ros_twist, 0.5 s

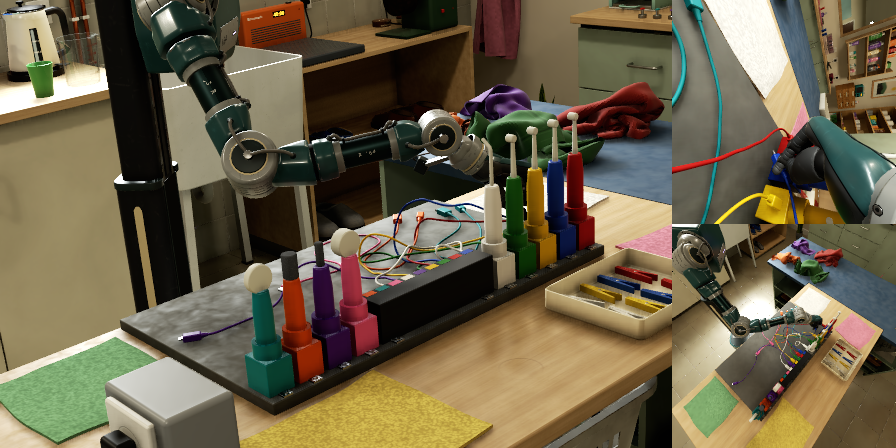R 674 -243 60, 40 -36 -84, 67 74 1, 0, tips 8 55 117, 21 28 114, 6 46 63, -10 43 56, -22 42 51. Base. Camera 688 -1990 710, -18 92 -34, 98 16 -8

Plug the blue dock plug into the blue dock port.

twist: {linear: {x: -0.032, y: 0.007, z: -0.031}, angular: {x: 0.14, y: 0.10, z: -0.62}}
gripper: {position: 0.000}
thumb: {thumb_x: -0.002, thumb_y: -0.022, thumb_z: 0.012}
index: {index_x: -0.004, index_y: 0.022, index_z: 0.012}
middle: {middle_x: 0.000, middle_y: 0.000, middle_z: 0.000}
ring: {ring_x: 0.001, ring_y: 0.001, ring_z: -0.002}
little: {little_x: 0.000, little_y: 0.000, little_z: 0.000}
cmd_vel: {linear: {x: 0.000, y: 0.000}, angular: {z: 0.000}}
